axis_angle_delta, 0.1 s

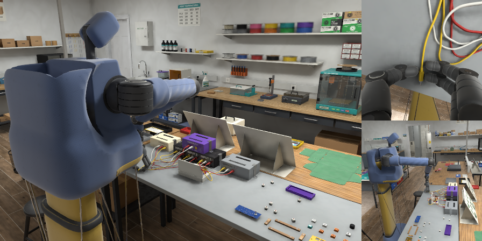R 528 227 2, 0 0 -100, 23 -97 0, 14, tips 0 -19 158, 15 18 160, -15 17 160. Base. Camera -710 -1027 890, 77 56 -30, 59 -81 -1

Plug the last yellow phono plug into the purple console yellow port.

position: 0.0 0.0 -0.1; rotation: -0.11 0.98 0.13 0.1; gripper: 0.5; thumb: 0.0 0.5 0.0; index: 0.0 -0.5 0.0; middle: 0.0 -0.5 0.0
base: 0.0 0.0 0.0
